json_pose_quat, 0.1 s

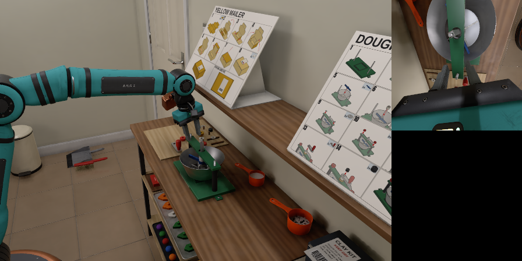R 832 150 157, 19 4 -98, -93 -31 -19, 38. Base. Camera 557 -900 722, 23 86 -45, 96 -27 -2
{"arm": {"position": [0.832, 0.150, 0.157], "rotation": [0.073, -0.805, 0.585, -0.063], "gripper": 0.038}, "base": [0.000, 0.000, 0.000]}

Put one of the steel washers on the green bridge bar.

{"arm": {"position": [0.822, 0.217, 0.151], "rotation": [0.103, -0.858, 0.496, -0.083]}}
